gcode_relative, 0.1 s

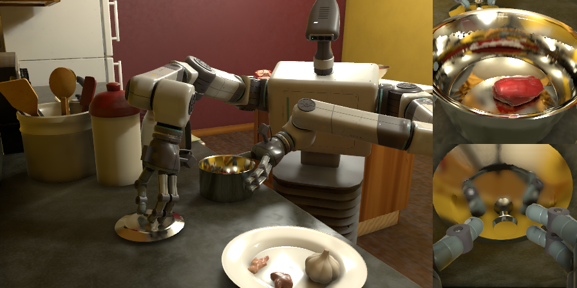R 866 -254 35, 33 -13 -94, 48 88 4, 40, tips 0 -29 146, 12 28 146, -12 29 147. L 626 -149 42, 74 -58 -35, -62 -79 0, 125, tips 0 72 146, 12 -71 147, -12 -70 147. Camera 1546 141 410, -90 -33 -29, -34 94 -1

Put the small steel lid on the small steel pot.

T1 M100 (thumb) 0.0 1.0 0.1
T1 M100 (index) 0.0 -0.9 0.0
T1 M100 (middle) 0.0 -1.6 0.0
T2 G91 G1 X0.0 Y0.0 Z0.0 A0.0 B0.0 C0.0 S110.6
T2 M100 (thumb) 0.0 1.7 -0.6
T2 M100 (index) 0.0 -1.5 -0.4
T2 M100 (middle) 0.0 -1.0 -0.2
